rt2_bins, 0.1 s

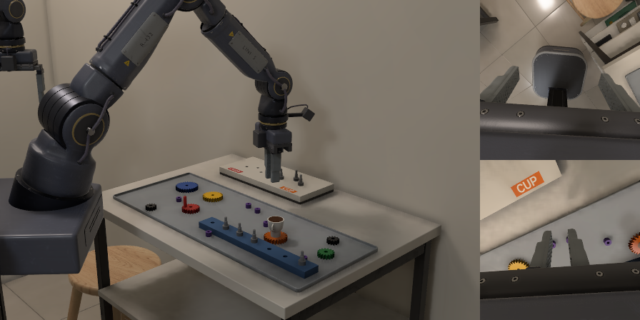R 260 -613 87, 0 0 -100, -94 -34 0, 21. L 445 27 242, 0 0 -100, 0 -100 0, 110. Base. Camera -1173 -498 615, 95 -2 -32, -3 -100 -1

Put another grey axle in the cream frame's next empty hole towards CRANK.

0 110 132 128 128 128 128 207 128 128 128 128 128 128 0 128 128 128
